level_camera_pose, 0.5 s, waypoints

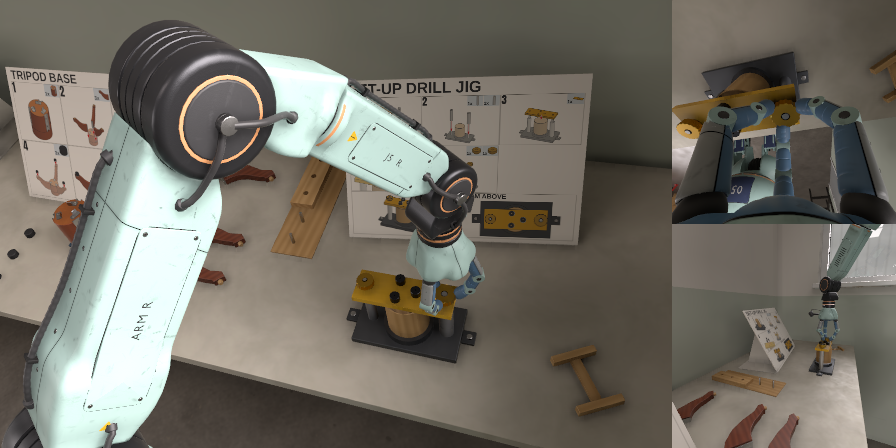R 31 777 505, 0 100 0, 50 0 -87, 27, tips 0 -21 146, 20 11 146, -18 9 146. Base. Camera 904, -13 75 65, 99 17 0
R508694376500600500550500413027t500500500i500500500m500500500 B500500500

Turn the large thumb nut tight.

R509694377501600500452501412011t500511495i490492495m514496494
